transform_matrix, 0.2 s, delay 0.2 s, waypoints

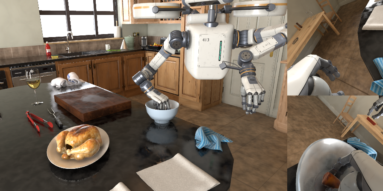R 235 -257 43, -5 9 -99, 36 93 6, 22, tips 15 24 125, 24 62 125, 6 60 126, -10 43 56, -22 42 51. L 448 96 152, 1 0 -100, -99 -11 -1, 29, tips 15 -25 124, 23 -69 125, 7 -69 125, -10 -40 66, -21 -39 60. Camera 1382 -249 511, -95 -9 -31, -9 100 -2
right matrix: -0.932 0.359 -0.053 0.235 0.354 0.931 0.086 -0.257 0.080 0.062 -0.995 0.043; gripper: 0.022; thumb: 0.015 0.024 0.125; index: 0.024 0.062 0.125; middle: 0.006 0.060 0.126; ring: -0.010 0.043 0.056; little: -0.022 0.042 0.051
left matrix: 0.115 -0.993 0.008 0.448 -0.993 -0.115 -0.004 0.096 0.005 -0.007 -1.000 0.152; gripper: 0.029; thumb: 0.015 -0.025 0.124; index: 0.023 -0.069 0.125; middle: 0.007 -0.069 0.125; ring: -0.010 -0.040 0.066; little: -0.021 -0.039 0.060

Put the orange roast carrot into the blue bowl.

right matrix: -0.930 0.364 -0.055 0.235 0.359 0.930 0.082 -0.257 0.081 0.057 -0.995 0.034; gripper: 0.008; thumb: 0.015 0.036 0.122; index: 0.023 0.056 0.123; middle: 0.006 0.052 0.122; ring: -0.011 0.043 0.055
left matrix: 0.115 -0.993 0.008 0.448 -0.993 -0.115 -0.004 0.096 0.005 -0.007 -1.000 0.153; gripper: 0.030; thumb: 0.015 -0.024 0.124; middle: 0.006 -0.068 0.124; ring: -0.010 -0.040 0.065
